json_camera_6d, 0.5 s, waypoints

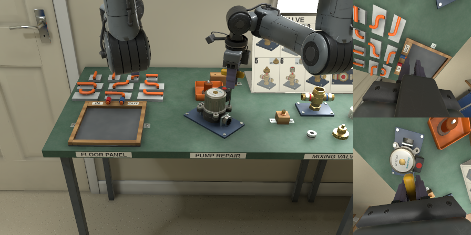R 181 -115 1138, -1 82 57, 38 -52 76, 21. L -143 -162 1183, 0 82 57, 20 56 -81, 16. Base. Camera 701, 0 -83 -56
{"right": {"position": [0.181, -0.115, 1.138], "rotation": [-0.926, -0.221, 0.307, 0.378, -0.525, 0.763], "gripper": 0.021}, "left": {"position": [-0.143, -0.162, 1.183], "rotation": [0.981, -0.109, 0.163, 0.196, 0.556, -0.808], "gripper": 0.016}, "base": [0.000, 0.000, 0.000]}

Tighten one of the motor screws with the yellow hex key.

{"right": {"position": [0.181, -0.113, 1.139], "rotation": [-0.868, -0.291, 0.402, 0.496, -0.491, 0.716], "gripper": 0.015}, "left": {"position": [-0.143, -0.163, 1.183], "rotation": [0.983, -0.102, 0.153, 0.184, 0.558, -0.809], "gripper": 0.016}, "base": [0.000, 0.000, 0.000]}
